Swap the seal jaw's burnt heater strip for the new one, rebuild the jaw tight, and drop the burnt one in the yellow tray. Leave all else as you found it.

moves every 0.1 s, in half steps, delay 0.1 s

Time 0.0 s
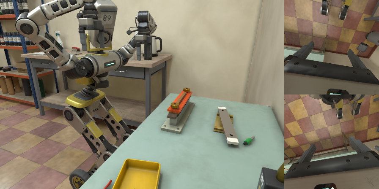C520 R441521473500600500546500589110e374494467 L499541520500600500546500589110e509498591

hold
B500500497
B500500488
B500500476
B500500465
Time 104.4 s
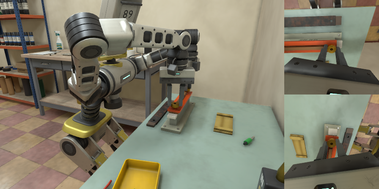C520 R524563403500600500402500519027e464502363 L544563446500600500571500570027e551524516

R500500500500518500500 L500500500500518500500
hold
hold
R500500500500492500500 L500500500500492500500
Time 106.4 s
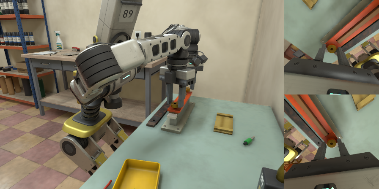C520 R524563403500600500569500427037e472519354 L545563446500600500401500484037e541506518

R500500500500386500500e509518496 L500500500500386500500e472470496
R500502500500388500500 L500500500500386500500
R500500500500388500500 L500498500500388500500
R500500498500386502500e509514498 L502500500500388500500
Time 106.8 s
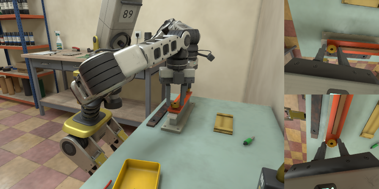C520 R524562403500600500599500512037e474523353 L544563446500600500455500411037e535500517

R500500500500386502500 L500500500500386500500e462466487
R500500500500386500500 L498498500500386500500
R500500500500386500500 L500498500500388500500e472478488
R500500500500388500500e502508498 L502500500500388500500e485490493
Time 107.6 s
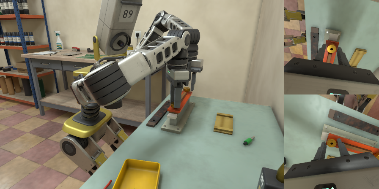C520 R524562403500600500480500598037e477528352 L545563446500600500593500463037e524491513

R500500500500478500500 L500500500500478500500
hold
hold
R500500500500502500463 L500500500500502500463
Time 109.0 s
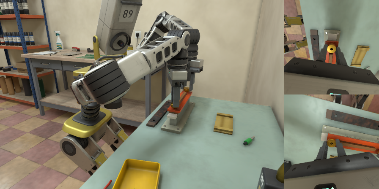C520 R524562403500600500501500600027e476526353 L544563446500600500583500444027e528493515

R500500500500614500500 L500500500500612500500
R500500500500614500500 L500500500500614500500
R500500500500614500500e490480506 L500500500500614500500
R500500500500612500500 L500500500500612500500
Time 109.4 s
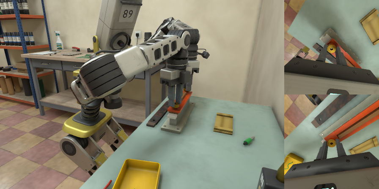C520 R524562403500600500581500559027e474523353 L544563446500600500504500400027e535500517

R500500500500612500500 L500500500500612500500e522526503
R500500500500614500500 L500500500502614500500
R500500500500614500500e488476508 L500500500502614500500
R500500500500614500500 L500500500500614500500
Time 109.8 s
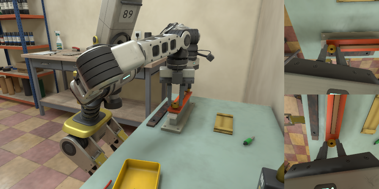C520 R524562403500600500598500480027e472519354 L544563446500600500428500430027e541506518

R500500500500614500500 L500500500500612500500
R500500500500612500500e488478508 L500500500500612500500e516524500
R500500500500612500500 L500500500500614500500
R500500500500614500500 L500500500500614500500
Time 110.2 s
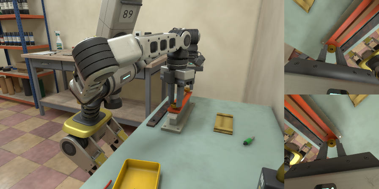C520 R524562403500600500551500414027e470514356 L544563446500600500400500506027e545512518

R500500500500614500500e487476511 L500500500500614500500
R500500500500614500500 L500500500500614500500
R500500500500614500500 L500500500500612500500e509520496
R500500500500612500500e486472517 L500500500500612500500
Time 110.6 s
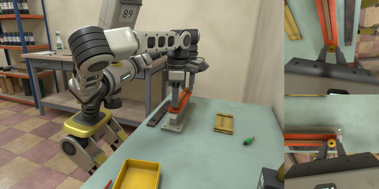C520 R524562403500600500470500405027e467509359 L544563446500600500438500578027e548518517

R500500500500612500500 L500500500500614500500
R500500500500614500500 L500500500500614500500
R500500500500614500500e494486509 L500500500500614500500
R500500500500612500500e500500500 L500500500500612500500e500500500
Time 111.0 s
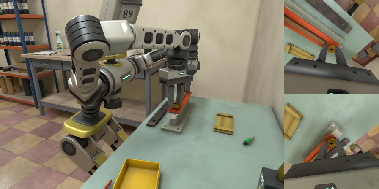C520 R524563403500600500409500458027e465503362 L544563446500600500516500599027e550523516

R500500500500606500500e500500500 L500500500500606500500
R500500500500578500500 L500500500500578500500
R500500500500544500510 L500500500500544500510
R500500500500518500500 L500500500500518500500
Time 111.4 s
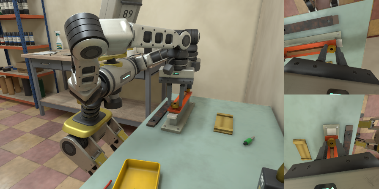C520 R524563403500600500404500529027e464502363 L544563446500600500577500563027e551525516

L500500500500506500500
hold
R500500500500496500500 L500500500500494500500
R500500500500470500500 L500500500500470500500e495488503
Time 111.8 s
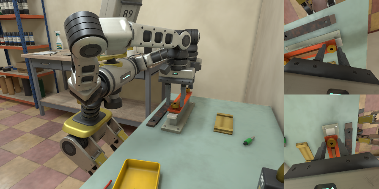C520 R524563403500600500407500537037e464502363 L544563446500600500583500556037e551525516

R500500500500440500500 L500500500500442500500
R500500500500414500500 L500500500500414500500
R500500498500396500500 L500500500500396500500
R500500500500388500500 L500500500500388500500e488474506
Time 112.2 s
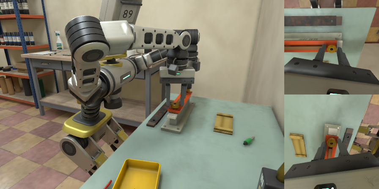C520 R524563403500600500400500499037e465505361 L544563446500600500555500584037e550522516

R500500500500388500500 L500498500500386500500
R500500500500388500500e509520488 L500498500500386500500
R500500500500386500500 L500500500500386500500
R500500500500386500500 L500500500500388500500
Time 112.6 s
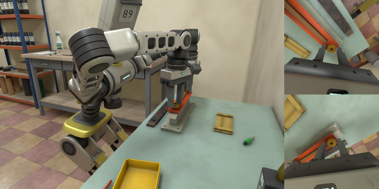C520 R524563403500600500433500426037e468510358 L544563446500600500475500597037e548517517

R500500500500388500500 L500500500500388500500e483472504
R500500500500388500500 L500500500500386500500
R500500500500386500500e508518494 L500498500500386500500
R500500500500386500500 L500500500500388500500
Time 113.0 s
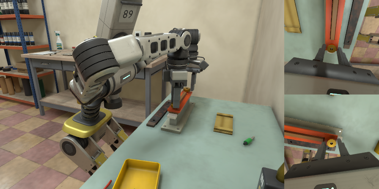C520 R524562403500600500500500400037e471516356 L544563446500600500417500556037e544512518

R500500500500386500500 L500500500500388500500e479468501
R500500500502386500500 L500500500500386500500
R500500500500388500500 L500500500500386500500
R500500500500388500500e507516495 L500500500500388500500
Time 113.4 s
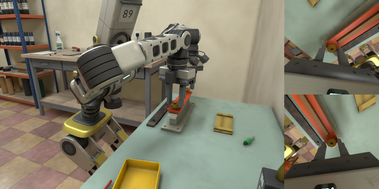C520 R524562403500600500581500441037e473520354 L545563446500600500406500466037e540505518

R500500500500390500500 L500498500500390500500
R500500500500404500500 L498498500500404498500e473472494
R500500500500422500500 L500500500500422498500
R500500500500444500500 L500500500500446500500
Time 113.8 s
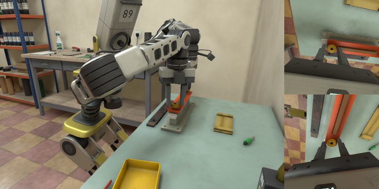C520 R524562403500600500600500507037e475524353 L545562446500600500451500413037e535500517

R500500500500466500500 L500500500500466500500
R500500500500484500500 L500500500500484500500
hold
hold
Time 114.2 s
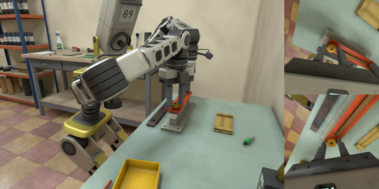C520 R524562403500600500590500543037e475525353 L544562446500600500485500401037e533498516

R500500500500500500463 L500500500500500500463
hold
hold
hold
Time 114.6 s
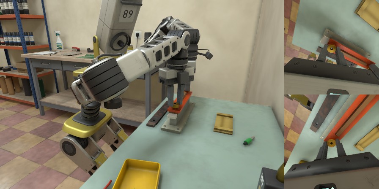C520 R524562403500600500590500543027e475525353 L544563446500600500485500401027e533498517

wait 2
R500500500500530500500 L500500500500546500500
R500500500500564500500e493484503 L500500500500592500500e521522505
R500500500500590500500 L500500500500612500500
R500500500500604500500 L500500500500614500500
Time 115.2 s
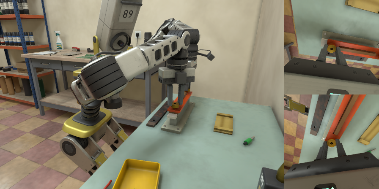C520 R524562403500600500598500522027e475524353 L544563446500600500454500411027e535500517

R500500500500610500500e490480506 L500500500500614500500
R500500500500612500500 L500500500500612500500
R500500500500614500500 L500500500500612500500e518524500
R500500500500614500500 L500500500500614500500
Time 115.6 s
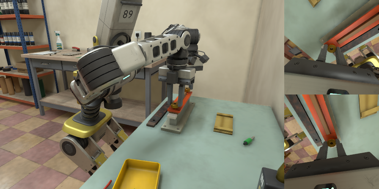C520 R524562403500600500584500446027e473520354 L544563446500600500403500474027e541507518

R500500500500614500500e488476508 L500500500500614500500
R500500500500614500500 L500500500500612500500
R500500500500612500500 L500500500500612500500
R500500500500612500500 L500500500500614500500e513524497
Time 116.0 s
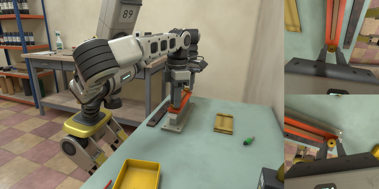C520 R524562403500600500516500401027e470515356 L544563446500600500416500554027e545513518

R500500500500614500500e487476511 L500500500500614500500
R500500500500614500500 L500500500500614500500
R500500500500614500500 L500500500500614500500
R500500500500610500500e487474513 L500500500500608500500
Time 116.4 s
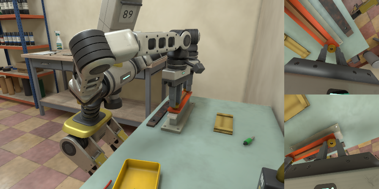C520 R524562403500600500430500428027e468511358 L544563446500600500494500600027e548518517

R500500500500596500500 L500500500500580500500
R500500500500580500500 L500500500500548500500
R500500500500558500500 L500500500500526500500
R500500500500538500500
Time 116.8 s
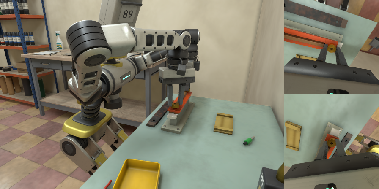C520 R524563403500600500401500485027e466506360 L545563446500600500541500591027e550522516

R500500500500520500500
hold
hold
R500500500500506500515 L500500502500504500515
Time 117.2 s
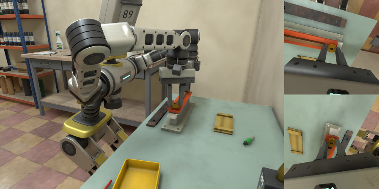C520 R524563403500600500400500495028e466506361 L545563446500600500542500591027e550522516

hold
L500500500
hold
L500498500
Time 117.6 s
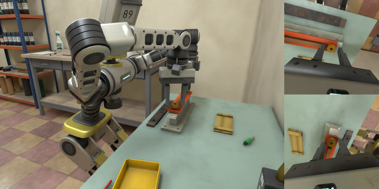C520 R524563403500600501400500497043e466506361 L545563446500600500544500590042e550522516

R500492500 L500486500
R500484500 L500468502
R500476500 L503444515e481458510
R500472500 L509426533e471442528
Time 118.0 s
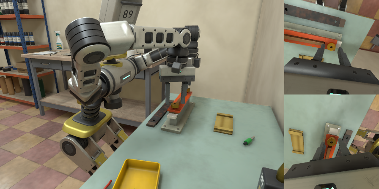C520 R524560403500600500400500497043e465505361 L544558446500600500544500590042e550521516

R500478500 L517432561e469446557
R500490500498496500500 L524452585e477472577
R502498500500474500500 L527474600e480490590
R500500500500446500500 L528492605e479500594
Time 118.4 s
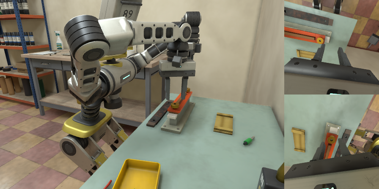C520 R524557403500600500400500496043e465504362 L548546458500600500544500590042e544511527

R500500500500418500500 L528500605e480512590
R500500500500398500500 L527500598e478516581
R500500500500390500500 L521500579e476508562
R500500500500388500500 L514500554e480504543
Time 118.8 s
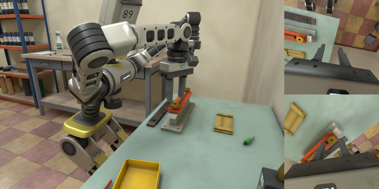C520 R524557403500600500417500444043e467508360 L554545480500600499544501590042e539513547

R498502500500386500500 L506500528
R500502498500386500500e510522490 L504500511
R500500498500386500500
R500500500500390500500
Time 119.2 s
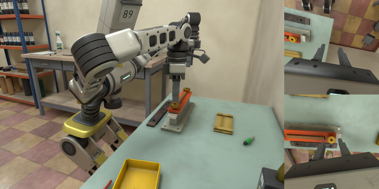C520 R524557403500600500496500400043e469513357 L556545488500600500544500590042e537514553

R500500500500408500500
R500500500500428500500e507510497
R500500500500450500500
R499500504500466500500
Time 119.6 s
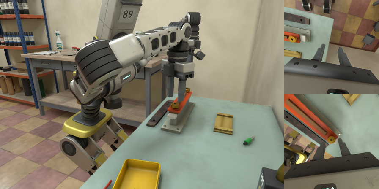C520 R524557403500600500552500414043e472517356 L556545488500600500544500590042e537514553

R497500516500478500500
R495500534500484500504
R490500561500478500500
R487500587500468500503
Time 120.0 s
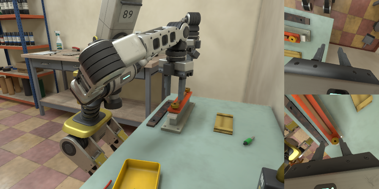C520 R523557408500600500569500427047e474517356 L556545488500600500544500590042e537514553

R483500603500464500500e545472547
R483500605500464500500e547472554
R483500593500466500500e544478553
R487506575502472500500e536486543
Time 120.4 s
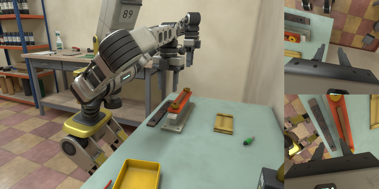C520 R521557426500600499584499445050e483511366 L556545488500600500544500590042e537514553

R492520545502484500500
R495536521502492500503
R499552504
R500558500
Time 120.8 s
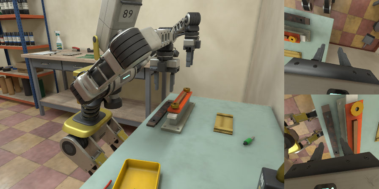C520 R519562438500600500591500458053e489510372 L556545488500600500544500590042e537514553

R502544500
R502522500
hold
hold
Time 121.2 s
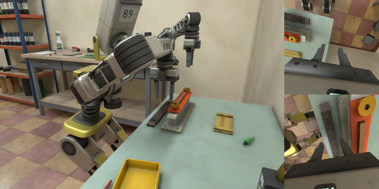C520 R519570438500600500591500458053e491514371 L556545488500600500544500590042e537514553

R500500500
hold
R500502500
R500508498
R500518498
R500534500
